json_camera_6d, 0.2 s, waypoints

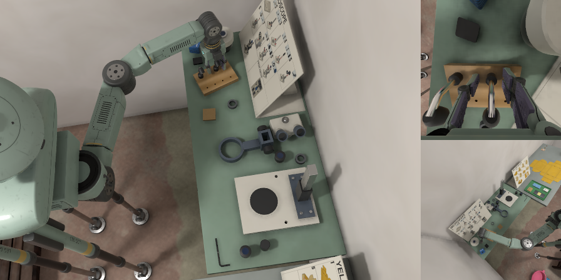R 21 -298 1524, 10 42 90, 89 -44 11, 47. Base. Camera 1295, -10 -42 -90
{"arm": {"position": [0.021, -0.298, 1.524], "rotation": [-0.443, -0.795, 0.414, 0.891, -0.440, 0.109], "gripper": 0.047}, "base": [0.000, 0.000, 0.000]}

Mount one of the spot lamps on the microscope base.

{"arm": {"position": [0.021, -0.298, 1.524], "rotation": [-0.444, -0.795, 0.414, 0.891, -0.440, 0.109], "gripper": 0.010}, "base": [0.000, 0.000, 0.000]}
